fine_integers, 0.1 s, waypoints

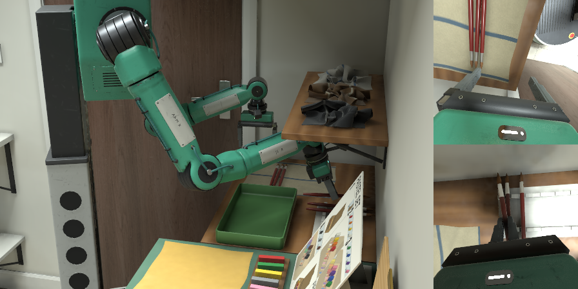R 677 -192 854, 41 -11 -91, -25 -97 1, 10. L 515 188 887, 1 0 -100, -94 35 -1, 110. Base. Camera 113 -1744 1629, 12 93 -35, 99 -13 -1
67712,-19156,85394,29841,-3842,6600,1016,51477,18790,88653,-17818,25798,-135,11000,0,0,0

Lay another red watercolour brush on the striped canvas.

68681,-13227,85537,30315,-2064,6758,16,51458,18797,88655,-17894,25736,-134,11000,2,-34,0
